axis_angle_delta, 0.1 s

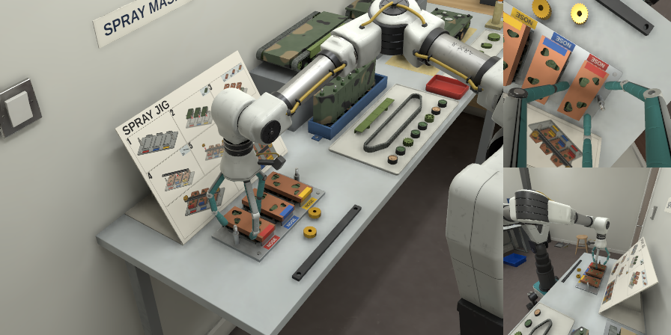R 543 104 845, 0 1 -100, -17 99 1, 75, tips 0 -45 200, 38 22 199, -38 22 199. Base. Camera -201 721 1745, 60 -52 -61, -69 -72 -5

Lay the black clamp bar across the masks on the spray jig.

position: -1.0 -1.3 3.2; rotation: -0.42 -0.58 -0.70 0.3; gripper: 7.6; thumb: 0.0 0.0 0.0; index: 0.0 0.0 0.0; middle: 0.0 0.0 0.0
base: 0.0 0.0 0.0
